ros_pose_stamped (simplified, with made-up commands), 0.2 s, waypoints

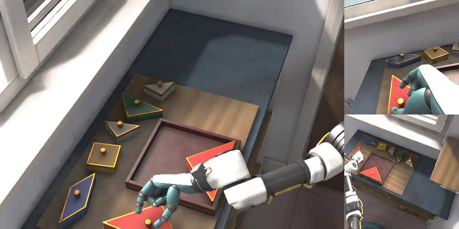R 748 -241 82, 67 32 -67, 43 -90 0, 26, tips 15 18 125, 16 75 126, 6 43 74, -10 40 66, -21 39 60. Base. Camera 949 361 1084, -27 -63 -72, -92 39 0
pose: {position: {x: 0.7480, y: -0.2410, z: 0.0825}, orientation: {x: -0.892, y: -0.200, z: -0.396, w: 0.089}}
gripper: {position: 0.0264}
thumb: {thumb_x: 0.0149, thumb_y: 0.0181, thumb_z: 0.1245}
index: {index_x: 0.0155, index_y: 0.0755, index_z: 0.1259}
middle: {middle_x: 0.0064, middle_y: 0.0435, middle_z: 0.0742}
ring: {ring_x: -0.0098, ring_y: 0.0398, ring_z: 0.0659}
little: {little_x: -0.0214, little_y: 0.0390, little_z: 0.0596}
base: {forward: 0.0000, left: 0.0000, turn_left: 0.000}

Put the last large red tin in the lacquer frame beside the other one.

pose: {position: {x: 0.7482, y: -0.2415, z: 0.0754}, orientation: {x: -0.892, y: -0.199, z: -0.395, w: 0.089}}
gripper: {position: 0.0187}
thumb: {thumb_x: 0.0148, thumb_y: 0.0231, thumb_z: 0.1245}
index: {index_x: 0.0145, index_y: 0.0685, index_z: 0.1259}
middle: {middle_x: 0.0064, middle_y: 0.0435, middle_z: 0.0743}
ring: {ring_x: -0.0098, ring_y: 0.0398, ring_z: 0.0658}
little: {little_x: -0.0210, little_y: 0.0390, little_z: 0.0594}
